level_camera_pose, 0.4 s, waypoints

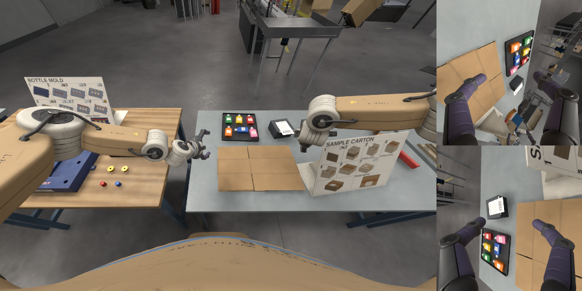R 372 485 424, 40 72 57, 0 62 -78, 79, tips 0 -48 146, 0 48 146. L -48 531 423, 34 65 68, 0 -73 69, 80, tips 0 49 147, 0 -47 147. Base. Head 0 52. Camera 751, 0 79 61, 100 0 0
R593621356540572557500562422079t500500500i500500500 L488633356534565568500427569080t500500500i500500500 B500500500 E500500

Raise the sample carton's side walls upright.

R593646356540571558500563422079i500501500 L488658356534564569500427568080t500501499 E499500
